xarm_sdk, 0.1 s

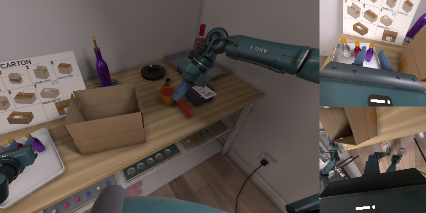R 492 -185 986, -6 56 -82, 8 -82 -57, 0. L 525 360 868, 92 15 -35, 16 -99 -2, 38. Base. Head -15 44. Camera 109 -21 1335, 70 -19 -69, -26 -97 0
right.set_servo_cartesian([492.4, -185.0, 985.9, -145.4, 0.2, 5.9])
right.set_gripper_position(0)
left.set_servo_cartesian([525.1, 360.4, 867.9, -177.2, -69.4, 6.4])
left.set_gripper_position(294)
base.move(0.0, 0.0, 0.0)
head.move(-15.0, 43.9)

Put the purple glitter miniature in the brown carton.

right.set_servo_cartesian([492.4, -184.8, 985.7, -145.4, 0.2, 5.9])
left.set_servo_cartesian([532.4, 361.7, 864.5, -177.1, -69.4, 6.4])
base.move(0.2, 0.1, 0.0)
